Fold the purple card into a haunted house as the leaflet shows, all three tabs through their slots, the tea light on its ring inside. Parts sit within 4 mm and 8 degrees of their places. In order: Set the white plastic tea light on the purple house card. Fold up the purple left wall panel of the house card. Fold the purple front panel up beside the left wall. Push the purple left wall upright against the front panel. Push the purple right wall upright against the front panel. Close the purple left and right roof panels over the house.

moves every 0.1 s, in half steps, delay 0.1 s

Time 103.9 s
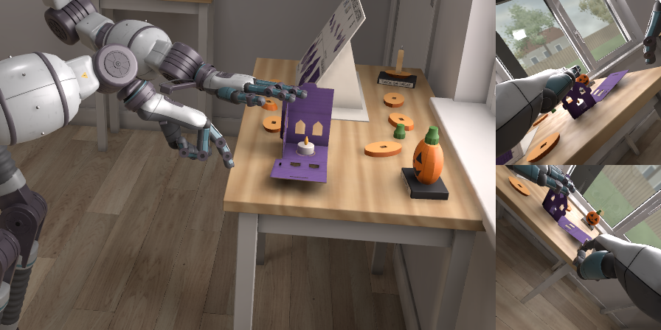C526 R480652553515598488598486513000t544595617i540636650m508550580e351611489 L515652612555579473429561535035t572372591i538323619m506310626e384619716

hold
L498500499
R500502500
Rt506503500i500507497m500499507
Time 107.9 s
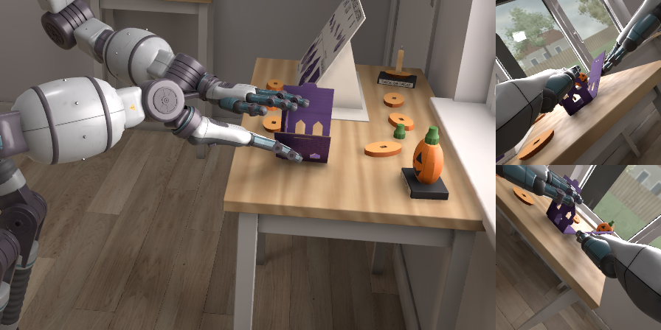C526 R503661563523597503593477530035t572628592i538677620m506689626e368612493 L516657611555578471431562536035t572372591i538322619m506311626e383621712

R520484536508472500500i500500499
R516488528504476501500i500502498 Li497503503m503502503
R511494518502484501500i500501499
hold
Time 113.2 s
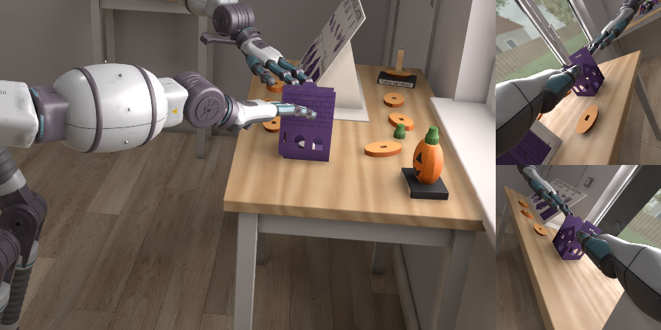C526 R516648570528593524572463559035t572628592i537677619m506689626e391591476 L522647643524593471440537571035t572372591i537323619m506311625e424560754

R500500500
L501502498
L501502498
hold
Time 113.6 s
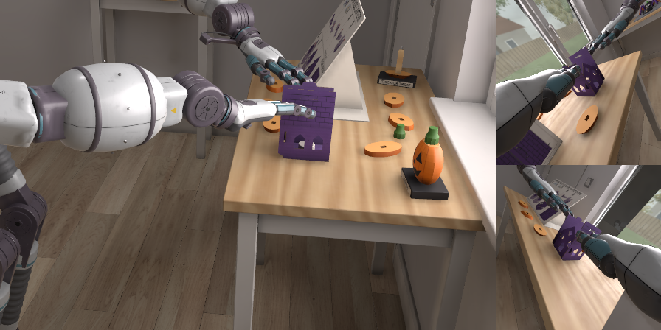C526 R516648570528593524572463559035t572628592i537677619m506689626e390591476 L522647643524593471440537571035t572372591i537323619m506311625e424560754

hold
hold
R501500504503498499500 L502500494
R501498509 L502498488500498500500
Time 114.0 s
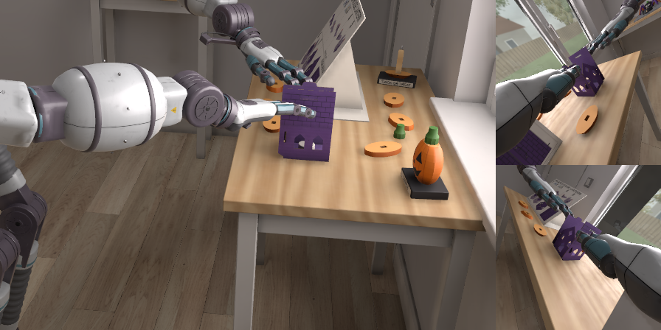C526 R516648570528593524572463559035t572628592i537677619m506689626e390591476 L522647643524593471440537571035t572372591i537323619m506311625e424560754

R501498509 L500498485
R499498510 L498498485
R501498511 L499498483
R500500513 L500502479
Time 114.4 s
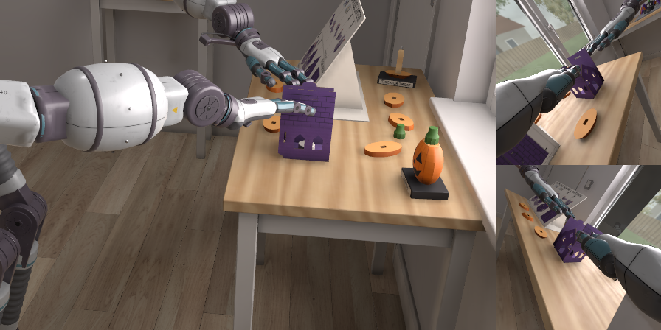C526 R516648572529593525571462559035t572628592i537677619m506689626e391592477 L522647640524593472440537571035t572372591i537323620m506311625e423564753

R502502513 L498508479
R502504515i501500500 L498508479i501500500
R502506515 L498510480
R500506515498498499500 L499510483
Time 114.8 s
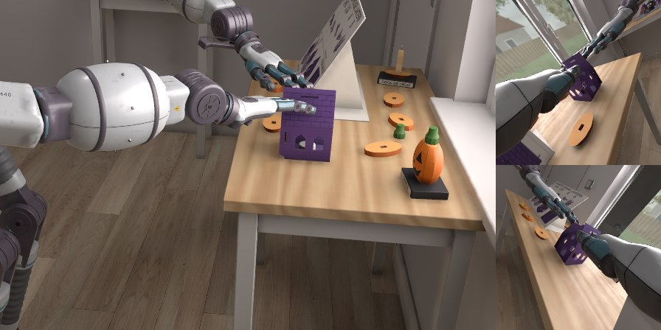C526 R516648575529592525571462559035t572628592i537677619m506689626e392594479 L522648635524593471440537570035t572372591i537322619m506311625e423569750

R500506513 L498510485
R501506511i502500500 L499510489
R500506508 L500508494i502501500
R501504504 Li502501501
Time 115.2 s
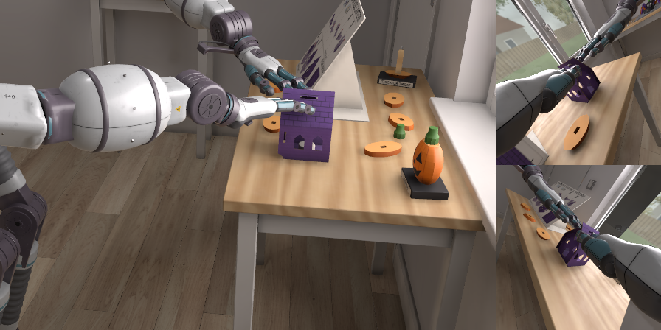C526 R516649578529593525571462560035t572628592i537678619m506689626e392595481 L521650633524593471440538570035t572372591i537322619m506311625e423572748

L501502498
Ri501499501 Li501501502
hold
L500500500
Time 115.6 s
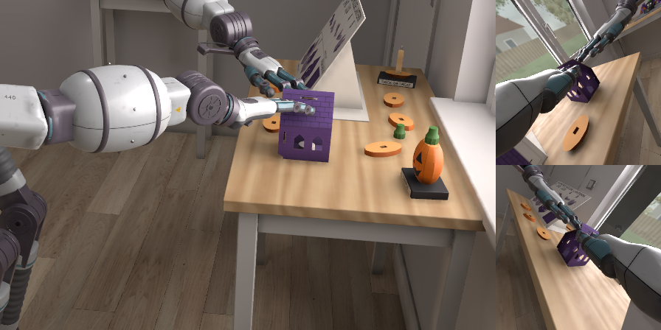C526 R516650578529592525571462560035t572628592i538677619m506689626e392596481 L521650632525593471440538570035t572372591i538322619m506311625e423573747

Li501501501
Li501501500
L500500500
Li500501501
L499500502i500502502
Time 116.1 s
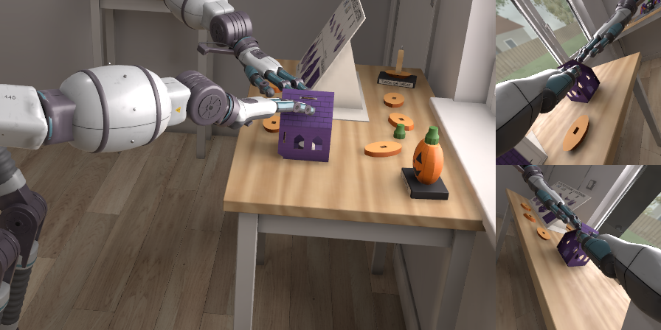C526 R516650578529592525571462560035t572628592i538677619m506689626e392596481 L521650632525593471440538570035t572372591i538323619m506311625e423573747

hold
L500500500i500501502
Li500502502
Ri501499501 L503500499499502502500i500501501
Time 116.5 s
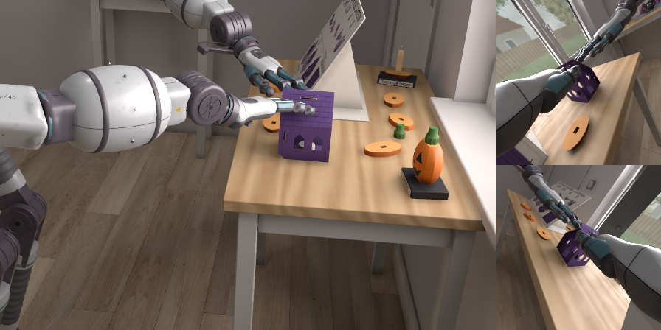C526 R516650578529592525571462560035t572628592i538677619m506689626e392596481 L521650633525593471440538570034t572372591i538323620m506311625e423572748

R499504502497502501500 L505500497501504503500
R499504504497504501500 L507500498502504501500
R498506506 Li500499500
R500504506i500499502
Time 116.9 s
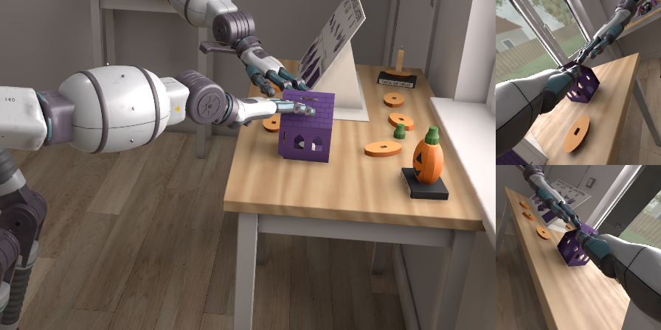C526 R516650579529593524572463559035t572628592i538677619m506689626e391597483 L522650632523593471441537572034t572372591i537324620m506311625e425569747

R500504506
R500504506 L501500498i501499499
R502504507i501499501 Li502499499
R502506507i501499501
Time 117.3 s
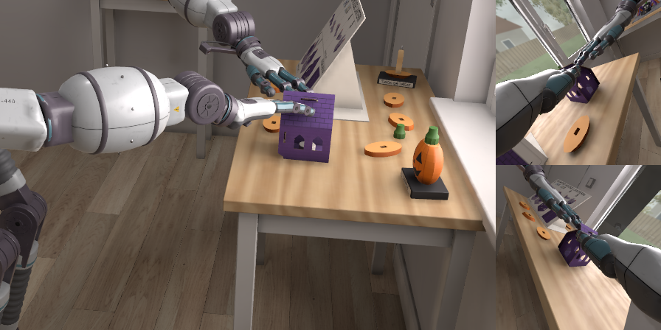C526 R516651580529593524572462558035t572628592i537678620m506689626e391598484 L522650632523593471441537571035t572372591i537323620m506311625e426569747

R502506507 Li502500499
R500500500500500500500i502499501 L500500500500500500500
Li502501500
L500502500
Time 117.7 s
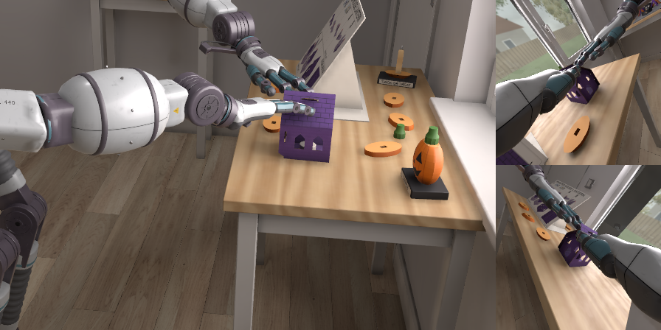C526 R516651580530592525572461558035t572628592i537677619m506689626e391599484 L522650632524592470441538571034t572372591i537324621m506311625e425570747

R502500501497498501500 Li502499497
hold
Li503498496
R500502500 Li503498496
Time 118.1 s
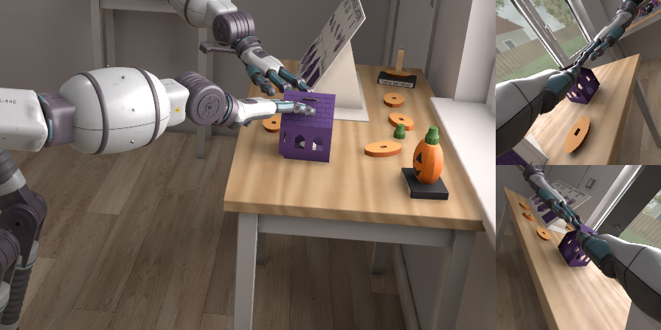C526 R516651580529592525572462558035t572628592i537677619m506689626e391598484 L522650632524592470441538571034t572372591i537324621m506311625e425570748

R501500498497500501500 L499500502i503498495
R499498497 L501498503i502498494
R499496496i501499501 L501494504i502497494
R500492494 L502490507i500499498
R492484487 L495484515i498502504
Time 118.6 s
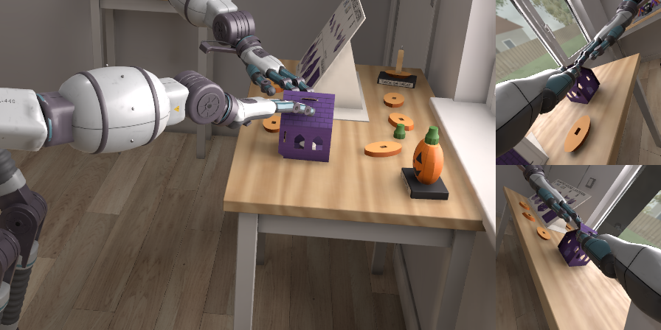C526 R516650579529593524572462558035t572628592i538677620m506689626e391598483 L522649633523593470441538571035t572372591i540322616m506311625e425569748

R479474479500502500500i499500499 L485476527500498500500i498503505
R463466470500508500500i499501499 L471468539500494500500
R447460467498510499500 L459462550500492500500i499500501
R439456462498512499500 L452460554502492501500
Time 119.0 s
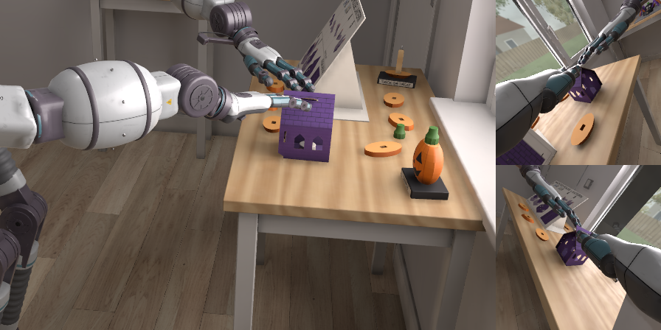C526 R512645575529593523573463557035t572628592i538677620m506689626e386596479 L520645638524593471439538570034t572372591i538323620m506311625e420567753

R439456462500512500500 L451458556502492501500
R439460462499512502500 L452460554502492501500
R440460463497512501500 L454462553500492500500
R453466471498510499500 L464470543500494500500
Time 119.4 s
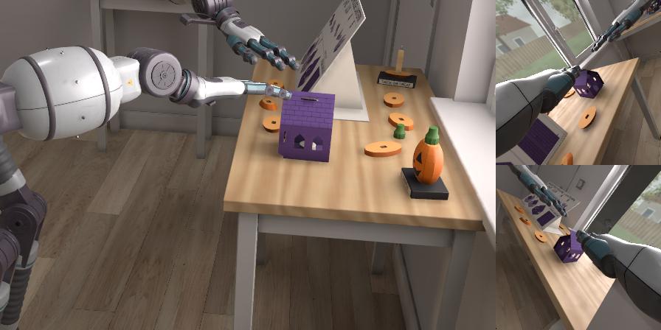C526 R499636567531593520578463550035t572628592i538678619m506689626e371595473 L509635650526593474435537567035t572372591i537323620m506311625e406562763

R467478479500506500500 L473480532500496500500
R484490491499504502500 L489490515
R495498494
L502502501
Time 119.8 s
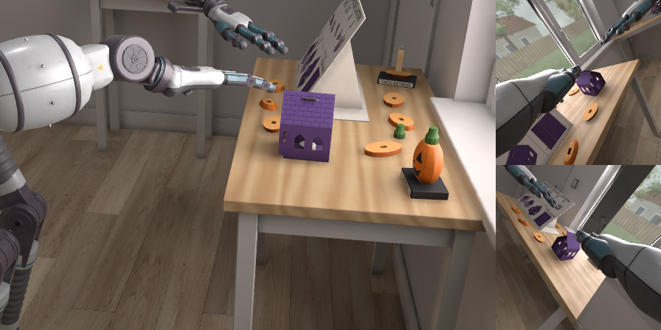C526 R491630562533593518581463546035t572628592i538678619m506689626e362593470 L503630658527593474433537564035t572372591i537323620m506311625e398557769

hold
hold
R499500502
hold
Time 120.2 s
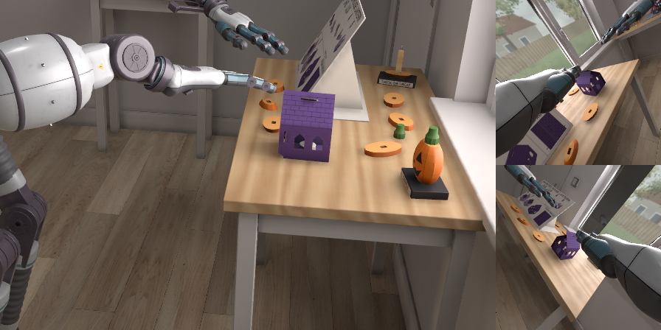C526 R491631562532593517581464546035t572628592i538678619m506689626e363593469 L503630658527593475433537564035t572372591i537323620m506311625e398557769

hold
hold
hold
hold
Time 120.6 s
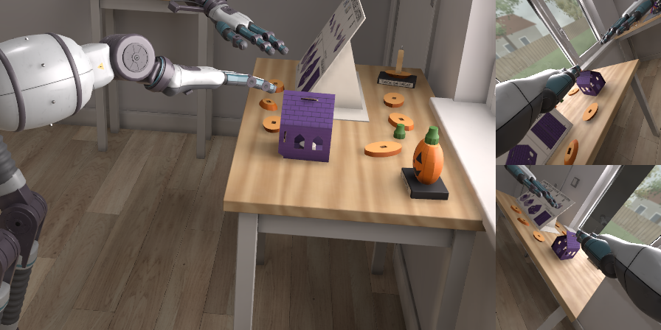C526 R491631562532593517581464546035t572628592i538678619m506689626e363593470 L503631658527593475433537564035t572372591i537323620m506311625e398557769

hold
hold
hold
hold
